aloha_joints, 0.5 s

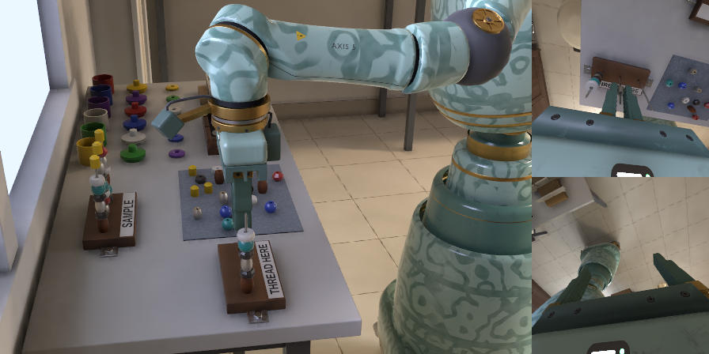R joints 1 120 20 136 -88 90 -157, 334 -307 276, 0 0 -100, 0 -100 0, 110. L joints 58 56 -30 60 101 -121 38, 515 571 94, 0 0 -100, 12 -99 0, 12. Torso joints 283. Camera 501 1329 520, -2 -90 -44, -100 2 -1
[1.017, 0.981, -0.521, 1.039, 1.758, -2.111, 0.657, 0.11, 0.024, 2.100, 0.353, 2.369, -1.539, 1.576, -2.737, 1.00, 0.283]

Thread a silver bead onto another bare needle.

[0.966, 0.946, -0.516, 0.985, 1.667, -1.987, 0.564, 0.00, 0.024, 2.100, 0.353, 2.368, -1.538, 1.576, -2.737, 1.00, 0.283]
